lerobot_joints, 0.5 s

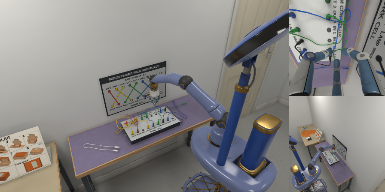R joints -17 52 -12 63 5 61 45, 669 95 168, 10 -7 -99, 79 -60 12, 27, tips 0 -21 146, 19 10 146, -19 10 146. Torso joints 594. Base. Camera -402 878 1157, 69 -44 -57, -57 -82 -6
{"j1.pos": -17.1, "j2.pos": 51.7, "j3.pos": -12.0, "j4.pos": 63.0, "j5.pos": 5.0, "j6.pos": 61.1, "j7.pos": 44.6, "grip.pos": 19, "thumb_x.pos": 0.0, "thumb_y.pos": -21.2, "thumb_z.pos": 146.4, "index_x.pos": 18.9, "index_y.pos": 10.4, "index_z.pos": 146.4, "middle_x.pos": -18.7, "middle_y.pos": 10.3, "middle_z.pos": 146.3, "t1.pos": 593.6, "forward.pos": 0.0, "left.pos": 0.0, "turn_left.pos": 0.0}

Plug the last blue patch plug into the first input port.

{"j1.pos": -12.5, "j2.pos": 46.0, "j3.pos": -7.7, "j4.pos": 74.8, "j5.pos": -4.9, "j6.pos": 49.1, "j7.pos": 13.8, "grip.pos": 19, "thumb_x.pos": 0.0, "thumb_y.pos": -21.0, "thumb_z.pos": 146.3, "index_x.pos": 18.9, "index_y.pos": 10.3, "index_z.pos": 146.4, "middle_x.pos": -19.5, "middle_y.pos": 10.9, "middle_z.pos": 146.1, "t1.pos": 593.5, "forward.pos": 0.0, "left.pos": -0.2, "turn_left.pos": 0.0}
